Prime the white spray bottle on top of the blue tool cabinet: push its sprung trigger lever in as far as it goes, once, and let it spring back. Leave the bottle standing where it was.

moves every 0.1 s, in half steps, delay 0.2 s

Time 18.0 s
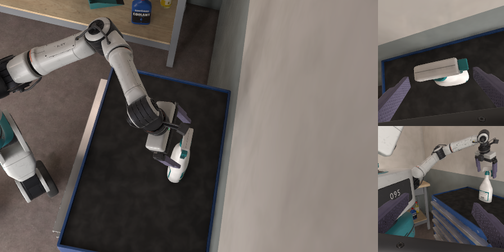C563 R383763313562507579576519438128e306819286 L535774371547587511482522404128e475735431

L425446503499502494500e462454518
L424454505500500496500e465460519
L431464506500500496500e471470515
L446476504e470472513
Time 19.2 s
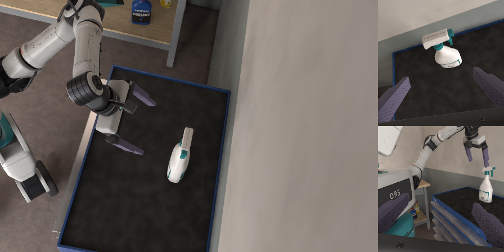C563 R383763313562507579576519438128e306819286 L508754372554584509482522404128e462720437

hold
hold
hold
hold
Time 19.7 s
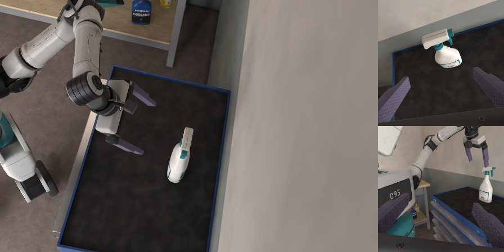C563 R383763313562507579576519438128e306819286 L508754372554584509482522404128e462720437

done
